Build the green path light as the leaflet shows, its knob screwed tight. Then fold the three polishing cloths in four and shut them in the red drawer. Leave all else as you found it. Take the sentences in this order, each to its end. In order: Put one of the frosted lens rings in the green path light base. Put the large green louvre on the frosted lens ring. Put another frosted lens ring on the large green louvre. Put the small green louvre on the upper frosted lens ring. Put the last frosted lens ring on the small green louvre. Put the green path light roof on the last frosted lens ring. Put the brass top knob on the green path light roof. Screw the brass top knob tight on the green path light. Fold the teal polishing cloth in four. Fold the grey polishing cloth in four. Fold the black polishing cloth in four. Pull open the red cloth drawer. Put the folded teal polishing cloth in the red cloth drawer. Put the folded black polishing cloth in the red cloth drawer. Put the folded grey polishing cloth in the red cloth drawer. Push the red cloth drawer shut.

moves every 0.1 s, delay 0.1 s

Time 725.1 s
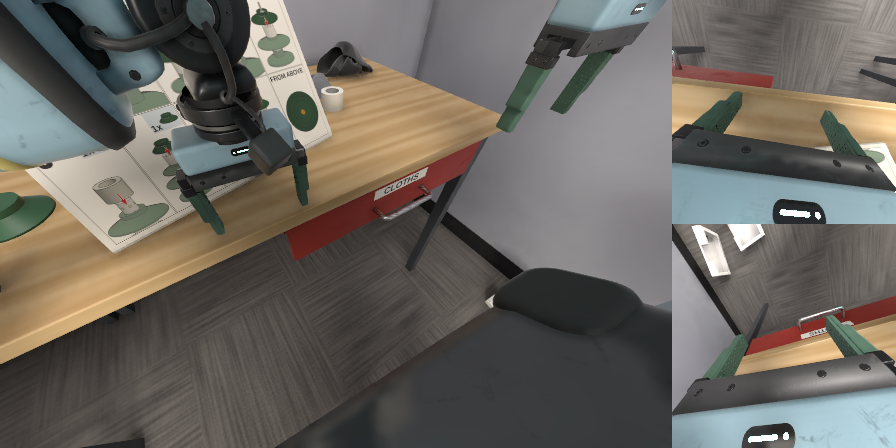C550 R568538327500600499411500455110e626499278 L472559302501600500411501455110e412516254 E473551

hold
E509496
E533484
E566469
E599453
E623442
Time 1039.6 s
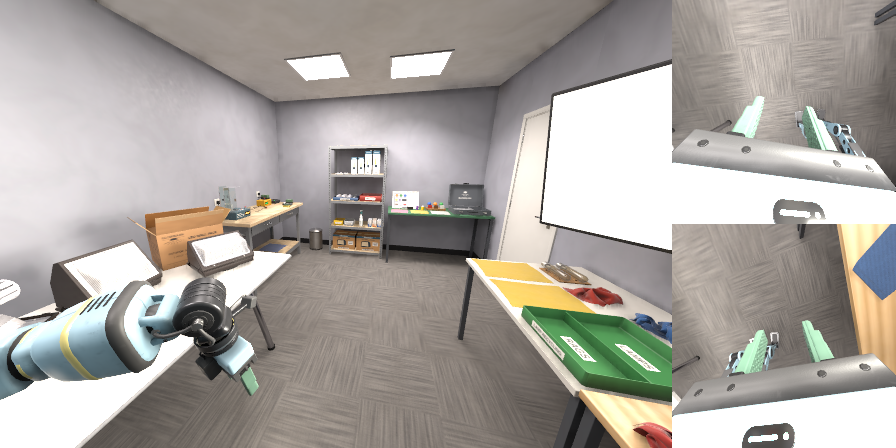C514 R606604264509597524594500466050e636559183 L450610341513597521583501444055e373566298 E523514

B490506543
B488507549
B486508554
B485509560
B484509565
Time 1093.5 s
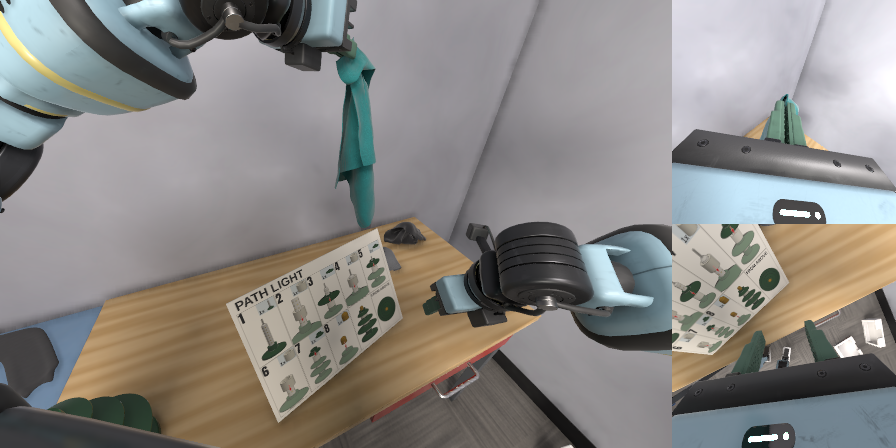C535 R548594310495592538599500514056e624554265 L506495356556522580582501443003e405514302 E509535

hold
hold
hold
hold
B500499500
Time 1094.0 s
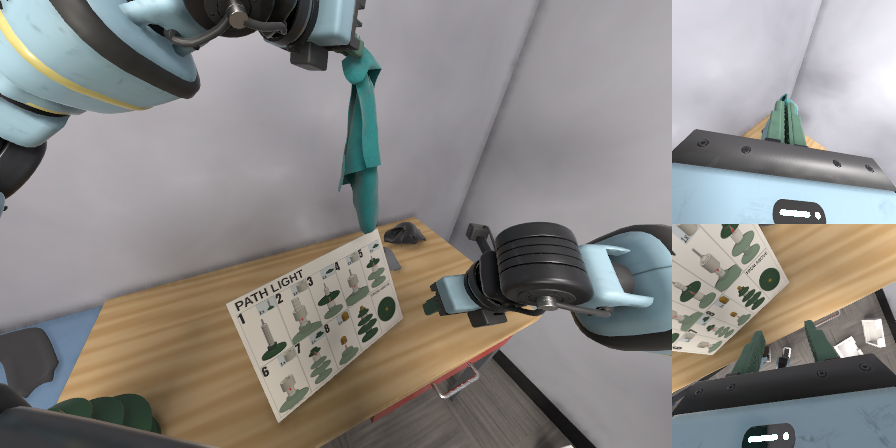C535 R548594310495592538599500514056e624554265 L506495355556522580582501442003e405514302 E509535

B502497501
B504493502
B505489503
B507485504
B509482505
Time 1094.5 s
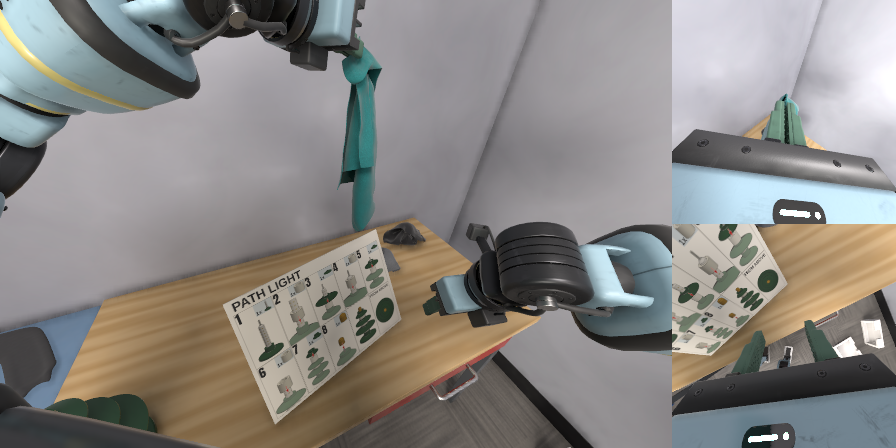C535 R548594310495592538599500514056e625554265 L506495356556522580582500442003e407514302 E509535

B511478506
B512475507
B514472508
B515470509
B516468510
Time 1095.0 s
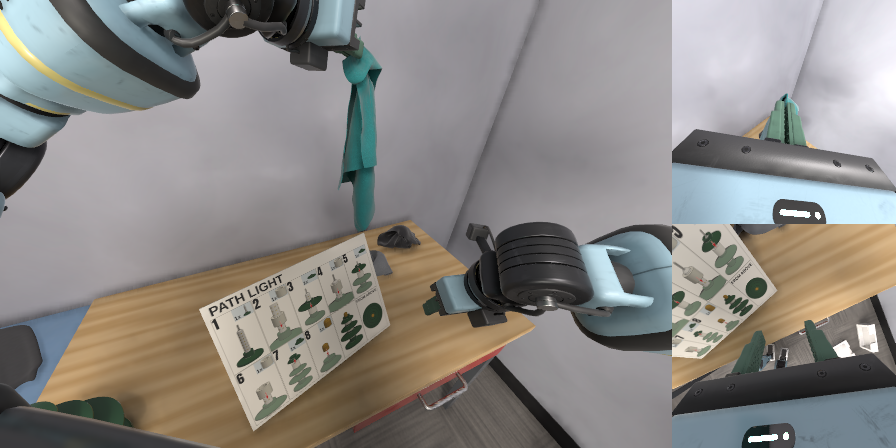C535 R548594310495592538599500514056e626554266 L506495355556522580582501442003e407514302 E509535

B517466510
B517464510
B518463510
B519463511
B519462511
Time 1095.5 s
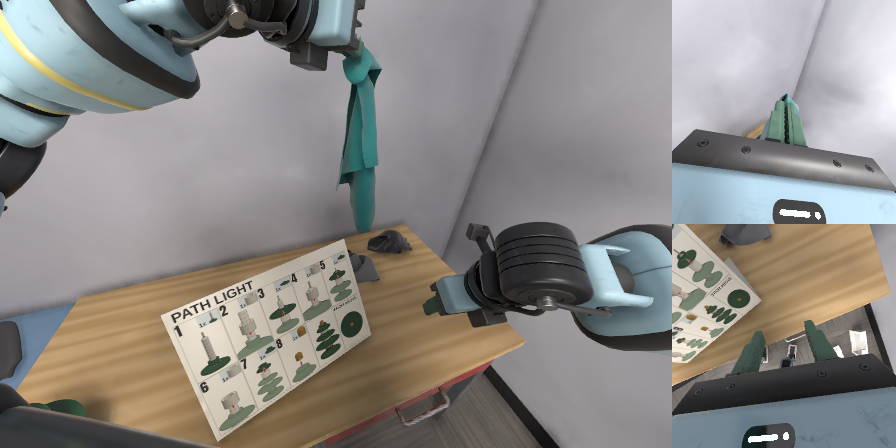C535 R548594310495592538599500514056e626554266 L506495355556522580582501442003e407514302 E509535

B519462511
B518463511
B518464510
B517465510
B517467510
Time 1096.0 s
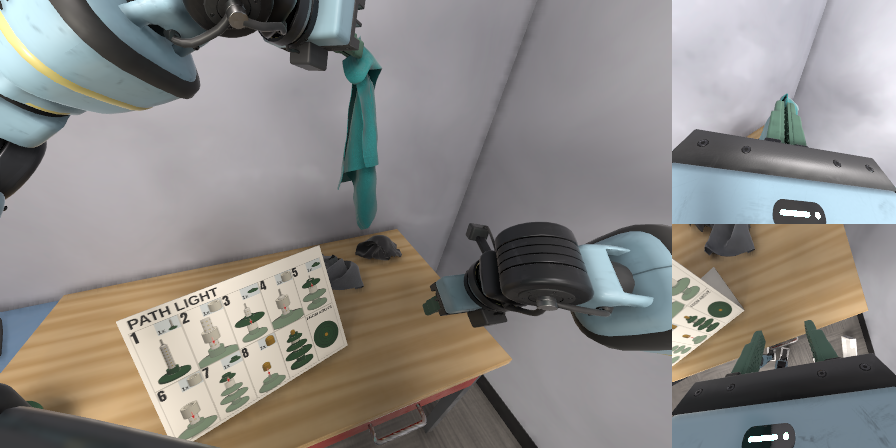C535 R548594310495592538599500514056e626554266 L506495355556522580582501442003e407514302 E509535

B516469509
B514471508
B512473507
B511476507
B510480506
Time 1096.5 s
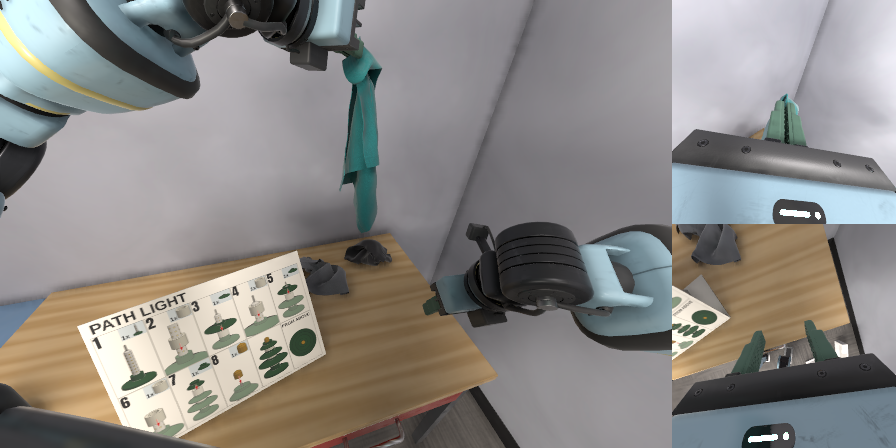C535 R548594310494592538599500514056e625554265 L506495355556522580582501442003e406514302 E509535

B509484505
B507487504
B504491503
B502495501
hold
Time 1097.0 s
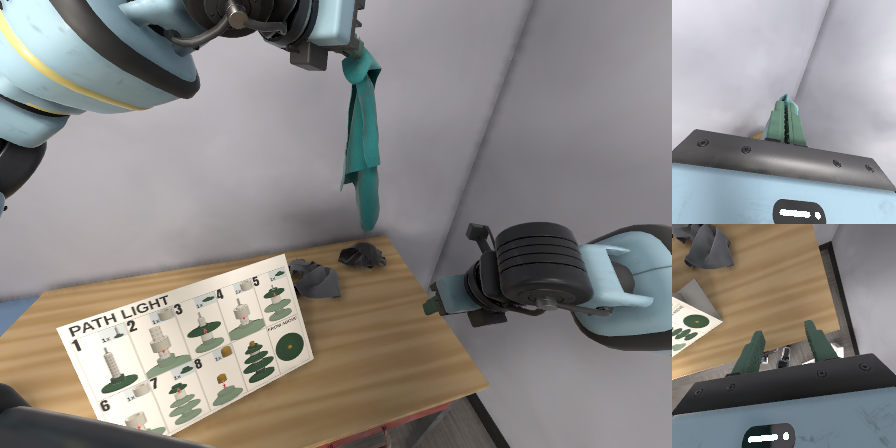C535 R548594310494592538599500514056e624554264 L506495356556522580582501442003e405514302 E509535

hold
hold
hold
hold
hold
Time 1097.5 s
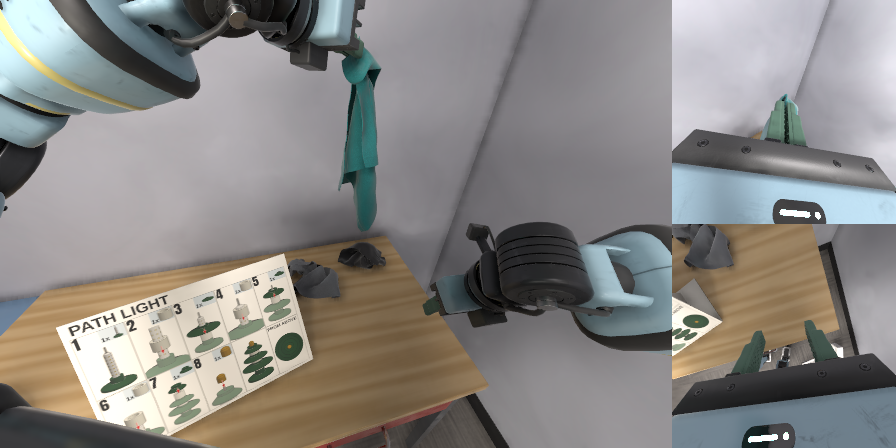C535 R548594310495592538599500514056e624554264 L506495355556522580582501442003e405514302 E509535

hold
hold
E491499
E470498
E449496
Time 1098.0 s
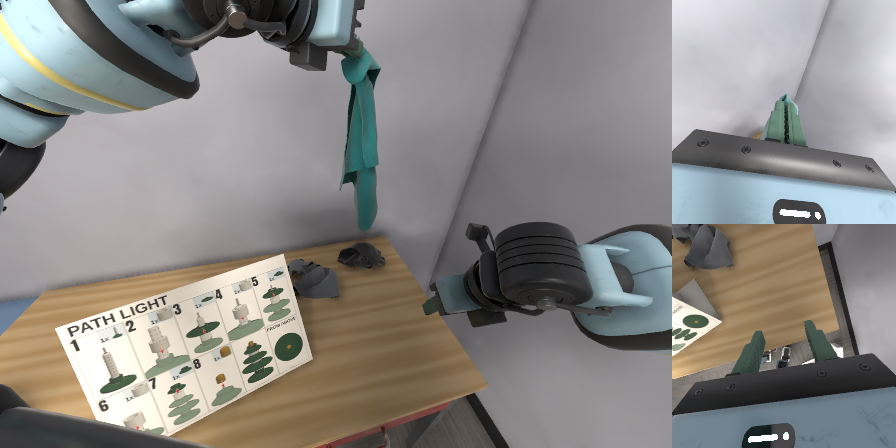C535 R546594311494592538599500516056e623554267 L504495356555522581583501444003e404514300 E508535

E442496
E457497
hold
hold
hold
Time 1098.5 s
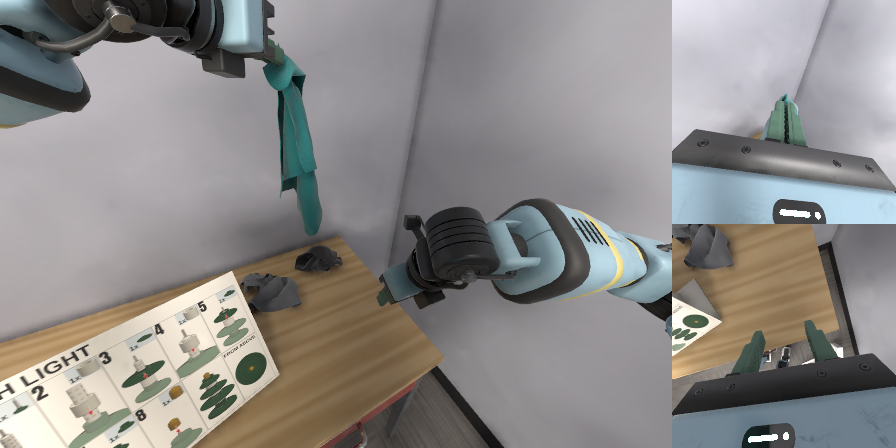C534 R526594319485592536593500537056e611554294 L474495354535522591593501464003e389515277 E495534

hold
hold
hold
hold
hold
hold
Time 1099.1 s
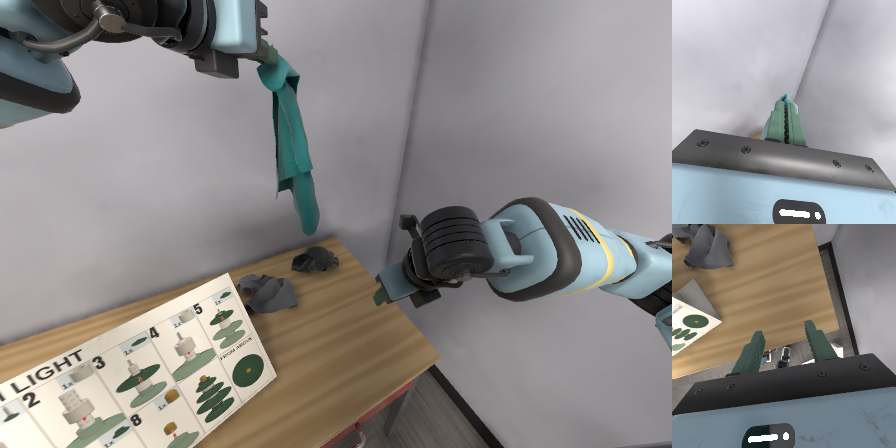C534 R526594319485592536593500538056e610554294 L474495353535522591593501464003e389515277 E494534

hold
hold
hold
R494495504503497503497 L500501501500498500500
R489490507507495506500 L500503501500495500500
R487489508508494507500 L500503501500494500500
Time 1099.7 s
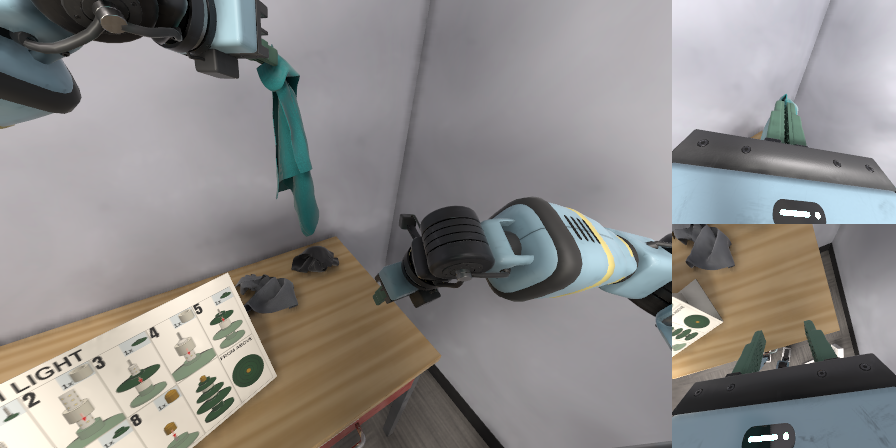C534 R524593321481590538591502540053e611555294 L474496354533522592594500466003e390514277 E494534

R486489508508493508500 L500503501500494500500
R486488509508493508500 L500503502500494500500
R487488509508494507497 L499503502500494500500
R487488508508494507500 L499503502500494500500
R486488508508493508500 L500503501500495500500
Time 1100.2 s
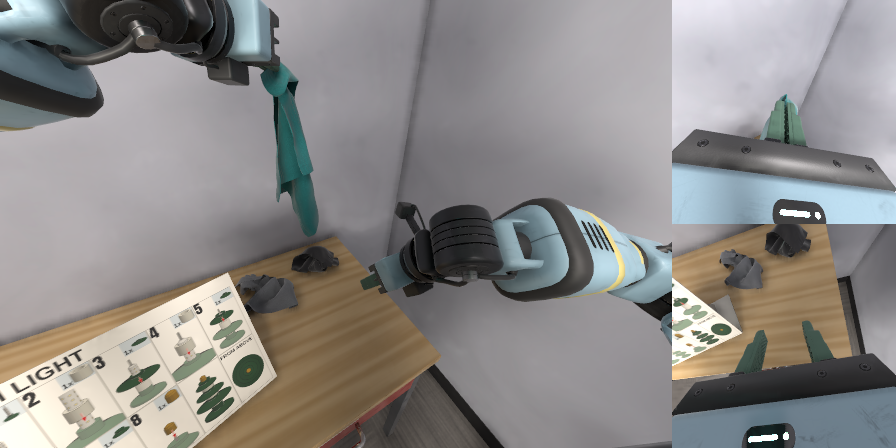C534 R516586325464580548585507552050e612556293 L473498355522522595597500477003e393513279 E494534

R486488508508493508500 L500503501500495500500
R487488508508494507500 L499503501500494500500
R487488507508494507500 L499503502500494500500
R487488507509493508497 L500503502499494500500
R487488508509493508500 L500504501499494500500
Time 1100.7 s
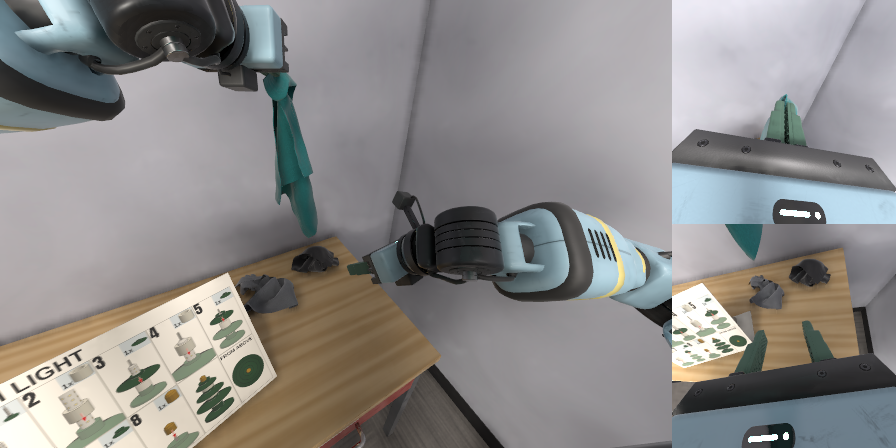C534 R509580329448566554577509563050e614559291 L473499355513522597599500487003e397511280 E494534

R487488508508494507500 L500504501500494500500
R487488507508494507500 L500503501500494500500
R487487506508493508500e502503498 L499503502500494500500
R487487507508493508500 L499503501500495500500
R487488507508494507496 L500503501500495500500
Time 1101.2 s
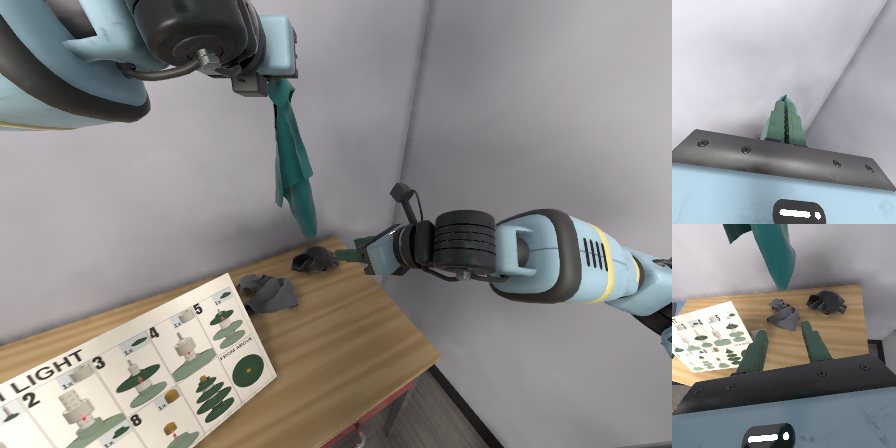C534 R502573333432549555567509574047e614561291 L473501356502523597600500498003e401510281 E494534

R487488506508494507500 L500503501500494500500
R488487506508493508500 L499504501500494500500
R488488507508493508500 L500503501500494500500
R487488506508494507500 L500502501500494500500
R487487506508494507500 L500503501500494500500
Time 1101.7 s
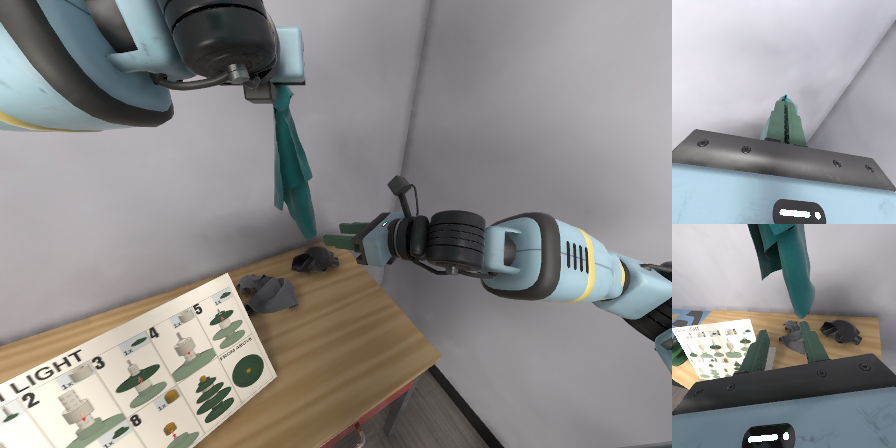C534 R495566337420531552556506582043e612565291 L473503356492523597600500509003e406509283 E494534

R487487506508493508497 L499504501499494500500
R488487506508493508500 L499504501499495500500e508495500
R489488505507494507500 L500503501500495500500
R493493503505497504500
R498499501502499501500
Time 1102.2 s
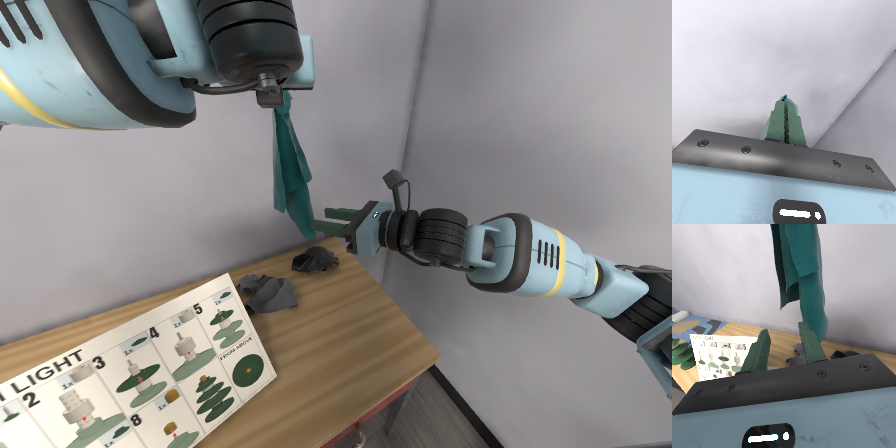C534 R488559340412513545546500589040e609568293 L473505357482523596598500518003e410507284 E494534

hold
hold
hold
hold
hold
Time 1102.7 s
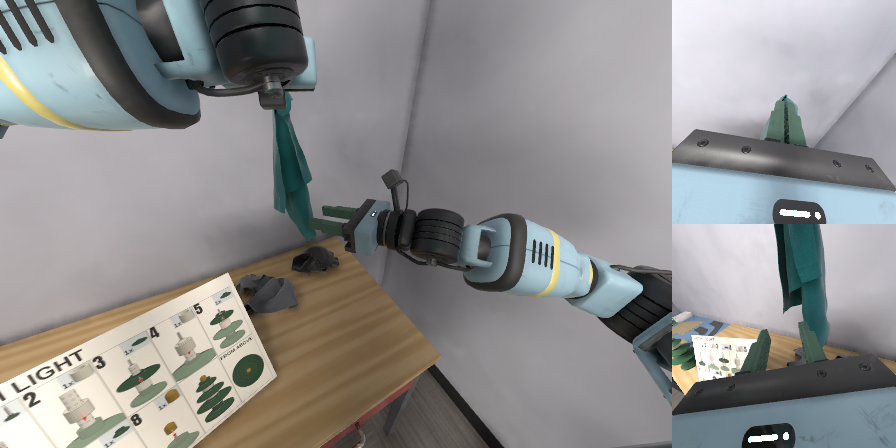C534 R488559340412512545546500589040e609568293 L473505357482523596598500518003e410507284 E494534

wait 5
R485500508500500500496
R471501515500500500492e472502518
R465502517e467501520
R467502517e468501517
R473501514
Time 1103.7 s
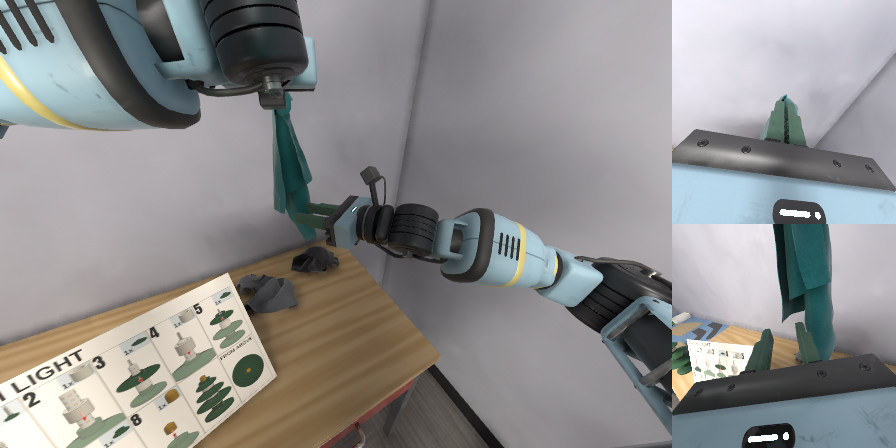C534 R477560346412512545545500589032e596568300 L473505357482524596598500518003e410507284 E494534

R478501511500500500496
R480503510
R482503509
R489502505
R496501501
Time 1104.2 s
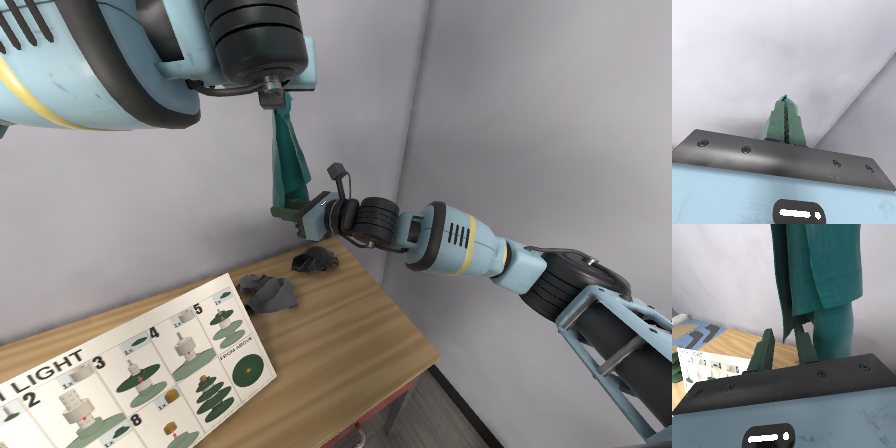C534 R465561352412512545545500589028e586569305 L473505357482524596598500518003e410507284 E494534

hold
hold
hold
R500500501
R500500501500500500472
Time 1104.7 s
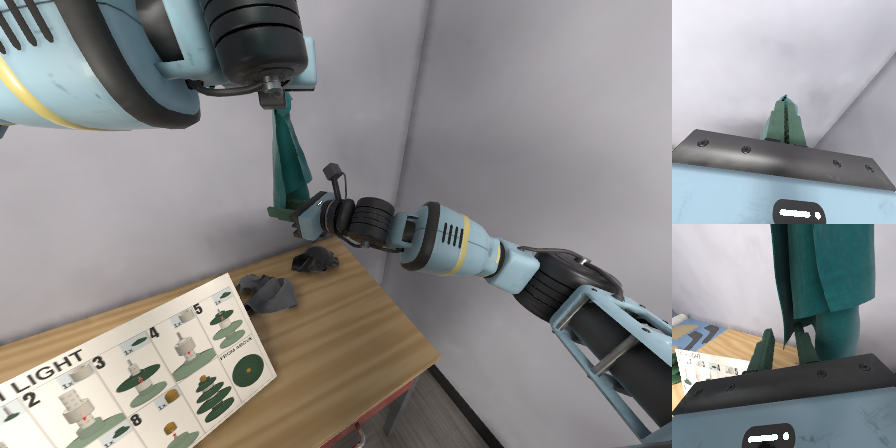C534 R464561352412512545545500589028e586569305 L473505357482523596598500518003e410507284 E494534

hold
hold
hold
hold
hold
hold
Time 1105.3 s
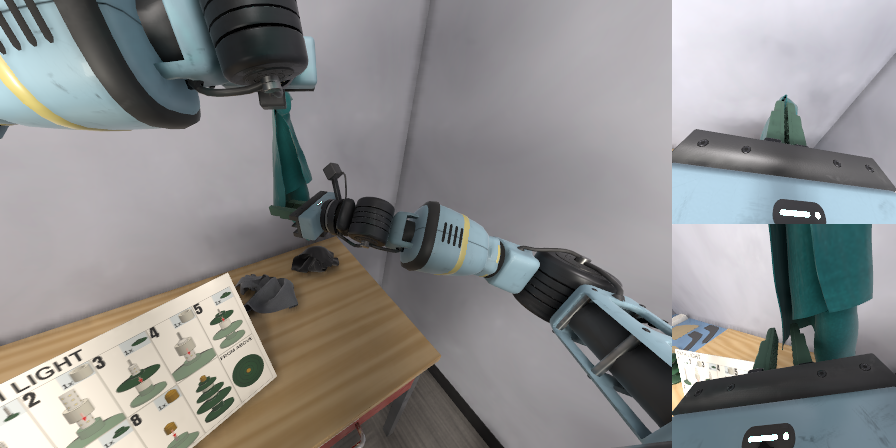C534 R465561353412512545545500589004e586569305 L473505357482523596598500518003e410507284 E494534

hold
hold
hold
hold
R509496498499496496500 L498502494500503500500
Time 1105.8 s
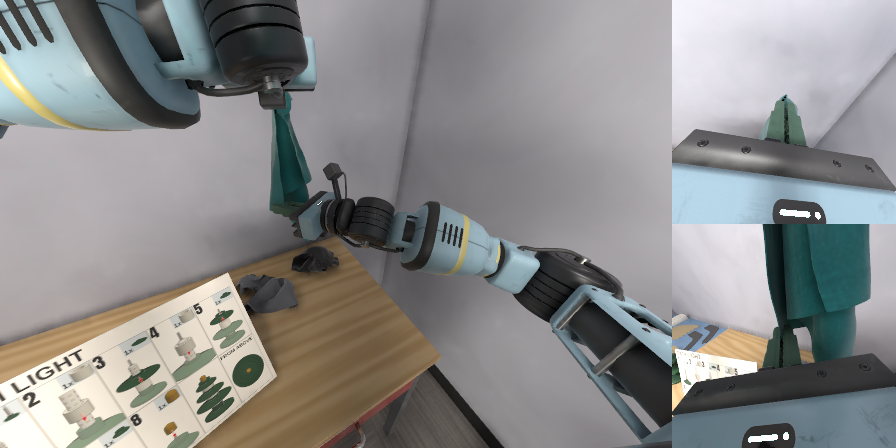C534 R465561353412512545545500589002e586569305 L473505357482523596598500518003e410507284 E494534

R519492497497492492500 L496504488499507500500
R521490498497492491500e523430498 L496503487499507500500
R517493499498494492500 L497504490499506500500
R514495500498496494500e509460494 L498504492499505500500
R514494500498496494500e508480494 L498502492499505500500
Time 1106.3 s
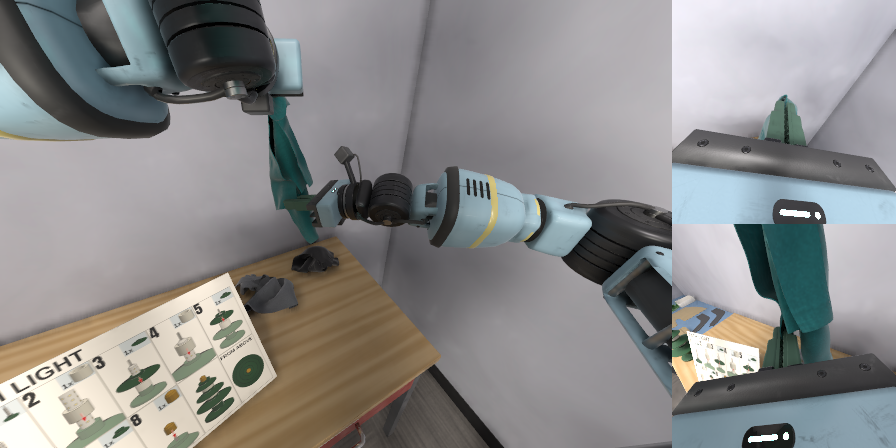C534 R473558352410525535535498594002e595541303 L471506352493525597600500508003e401509281 E494534

R518493499497494492500 L497503489499507500500
R523491497497491490500 L496504486499509500500
R525491495496489489500 L496504484499509500500
R526490496496489489500 L496505484499510500500
R526490496497490489500 L496505484499510499500
